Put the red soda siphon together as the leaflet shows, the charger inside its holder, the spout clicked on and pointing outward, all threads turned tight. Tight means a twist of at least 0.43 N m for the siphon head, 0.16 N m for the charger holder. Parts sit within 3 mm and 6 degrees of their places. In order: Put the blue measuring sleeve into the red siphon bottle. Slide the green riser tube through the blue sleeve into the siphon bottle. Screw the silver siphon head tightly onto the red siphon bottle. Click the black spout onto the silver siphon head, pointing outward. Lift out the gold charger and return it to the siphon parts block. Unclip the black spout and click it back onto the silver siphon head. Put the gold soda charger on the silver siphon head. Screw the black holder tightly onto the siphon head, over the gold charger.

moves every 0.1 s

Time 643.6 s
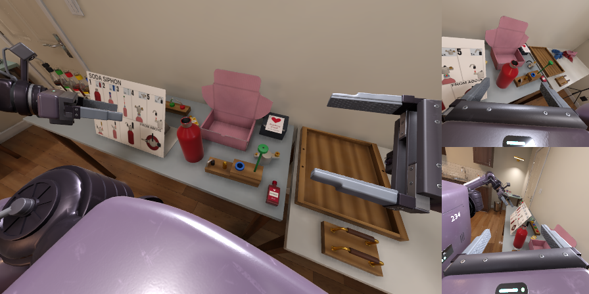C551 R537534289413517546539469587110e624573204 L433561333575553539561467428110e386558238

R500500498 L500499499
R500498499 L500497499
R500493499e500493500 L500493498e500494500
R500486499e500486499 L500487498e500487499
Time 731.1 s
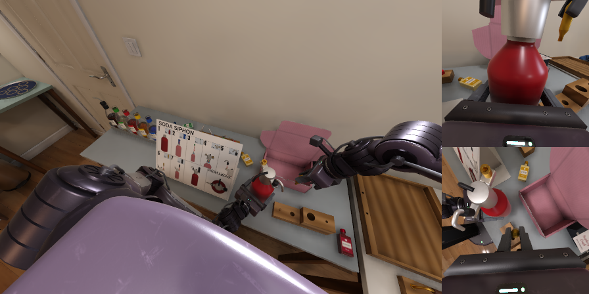C551 R571616314479595523574500568017e622534235 L549652320572517567568500427094e439610304

R475451520500514500500
R465462514500520500500e482479526
R458473508501526500500e479482529
R462486503501522500500e482489525
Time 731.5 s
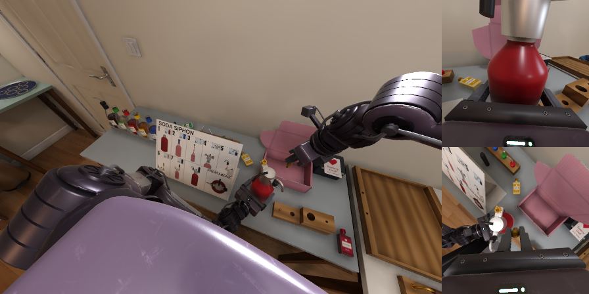C551 R557599321487595529590499543017e614525246 L549652320572517567568500427094e439610303

R469495499501514501500
R477499498501509501500
R483500497501507501500
R487499498501505501500
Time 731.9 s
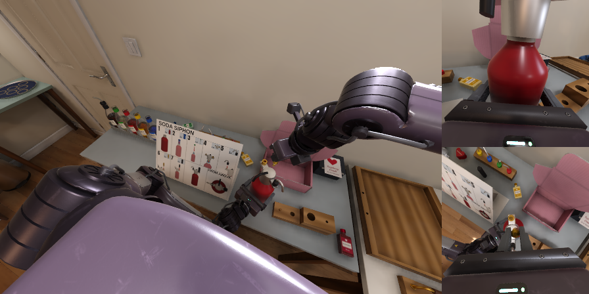C551 R547598321491595531596500529017e609523253 L549652320572517567568500427094e439610303

R491499499501503500500
R494500499500502500500
R496500498
R498499498500501500500
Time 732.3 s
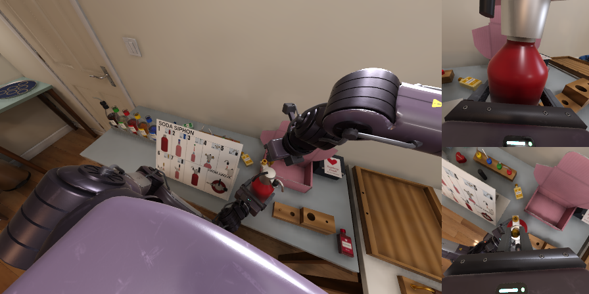C551 R543598320492594532597500524017e607523255 L549652320572517567568500427094e439610303

hold
R499499499
hold
hold
hold
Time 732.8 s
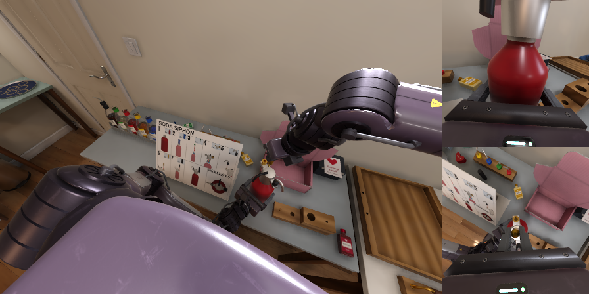C551 R543598320492594532597500523017e607523255 L549652320572517567568500427094e439610303

R499501504500495500500
R497502510500491500500
R497503513500489500500
R496503514500489500500
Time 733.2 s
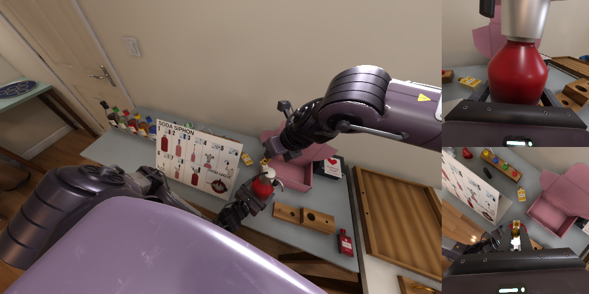C551 R542599324489594531594500534017e606524257 L549652320572517567568500427094e439610303

R497502510500491500500
R498501505501494500500
R499503501
R500505499
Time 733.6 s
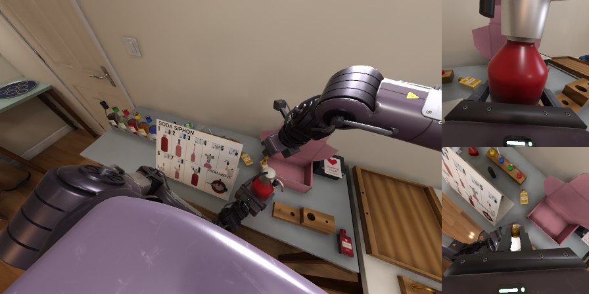C551 R542601328486594530590500543017e606525258 L549652320572517567568500427094e439610303

R500505499500500500500
R499504499
R499503499500505500500
R500503499500509500500
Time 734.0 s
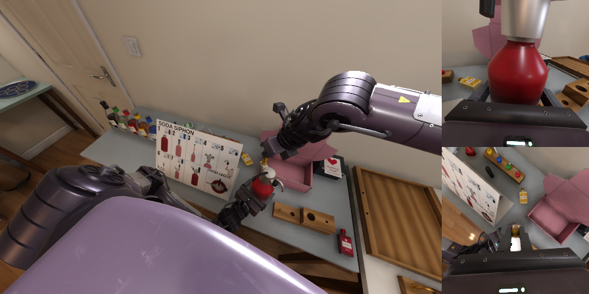C551 R542603328487594531592500539017e606526258 L549652320572517567568500427094e439610303

R500502499500511500500
R500503499500510500500
R500504499500508500500
R500504499500506500500
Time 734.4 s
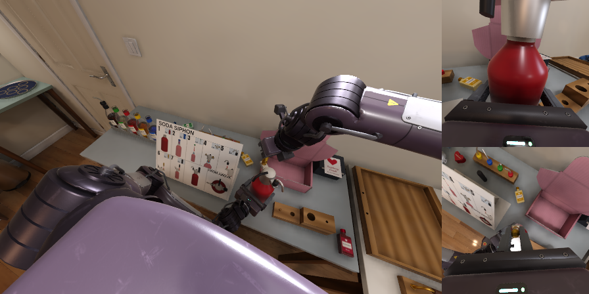C551 R542604328491594532596500527017e604527260 L549652320572517567568500427094e439610303

R500502498500504500500
hold
hold
hold
R501487499500499500500
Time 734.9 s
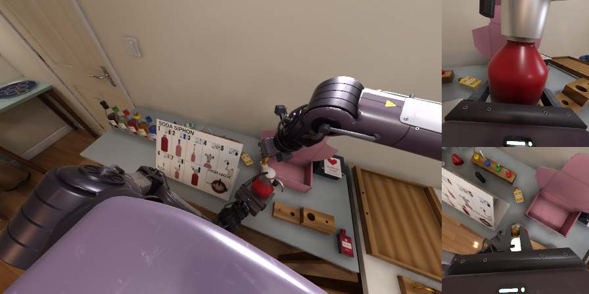C551 R542605328492594533597500523017e604527260 L549652320572517567568500427094e439610303

R507476499500497499500
R526484497499491499500e513492482
R543501494498485499500e524502472
R548519489499482500500e527512469
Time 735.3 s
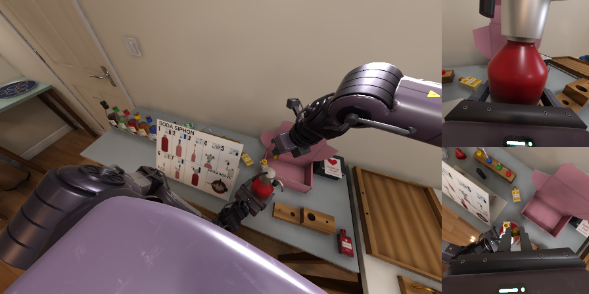C551 R553600327489595530593499536017e610525253 L549652320572517567568500427094e439610303

R544533483499481500500
R537541479499479500500
R530544477500478500500
R524546474501478500500
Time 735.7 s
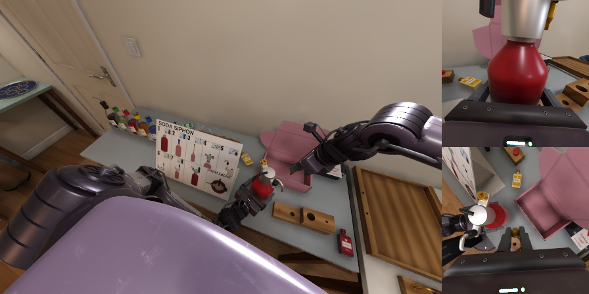C551 R568614320481595524580501559017e620533240 L548652320572517567568500427094e438610303

R519547471501479500500
R515547469501482500500
R512547468501485501500e506517485
R510544468501489501500
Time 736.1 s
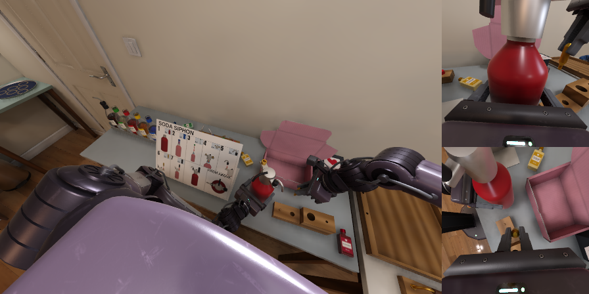C551 R576638306473595518558500582017e624542231 L548652320572517567568500427094e439610303

R508539470501492500500
R505532476500495500500
R502524484500497500500
R501518492
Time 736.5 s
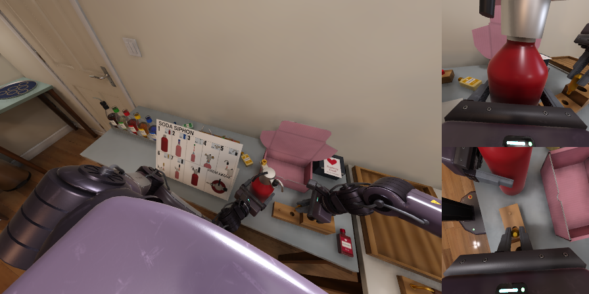C551 R579653296471594517550500586017e626548226 L548652320572517567568500427094e438610304

R500514497
R499514499
R499515500
R499515500
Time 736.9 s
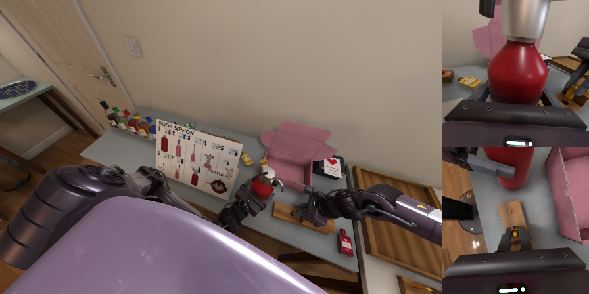C551 R580660295471594517550500587017e625551228 L549652320572517567568500427094e439610303

R499515499
R499514499
R499511499
R499506499
